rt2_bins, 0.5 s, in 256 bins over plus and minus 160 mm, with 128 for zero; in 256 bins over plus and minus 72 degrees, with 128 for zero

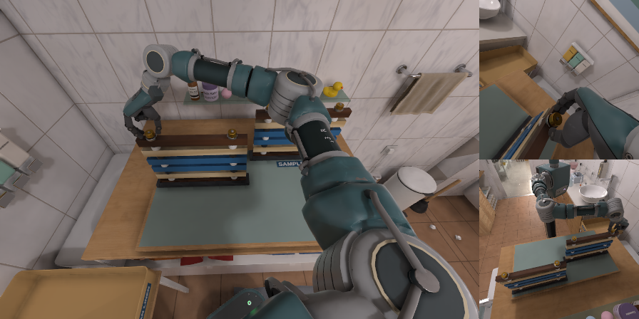R 635 -34 1149, 1 0 -100, 36 93 0, 35, tips 15 22 124, 24 72 126, 6 72 126, -10 40 66, -21 39 59. Base. Head -32 50. Camera 120 -45 1524, 55 -34 -76, -53 -85 0

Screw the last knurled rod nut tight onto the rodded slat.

0 128 129 128 128 128 200 162 128 128 128 128 128 128 128 128 128 128 128 128 128 128 128 128 128 128 128 128
